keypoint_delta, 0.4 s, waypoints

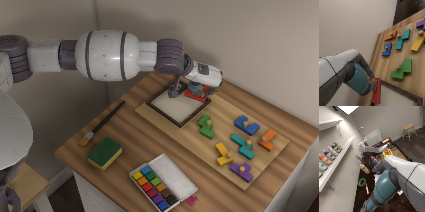R 462 801 299, 63 52 58, 58 17 -79, 119, tips 21 -14 152, 30 130 154, 6 130 155. L 134 984 947, -1 94 35, -99 3 -10, 2, tips 21 -41 153, 25 -71 155, 9 -56 79. Base. Camera 1082, -1 74 67, 100 1 0

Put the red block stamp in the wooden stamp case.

R500500500500500500500500500 L458501507532501501522501488t503492498i501507497m500500499 B500500500
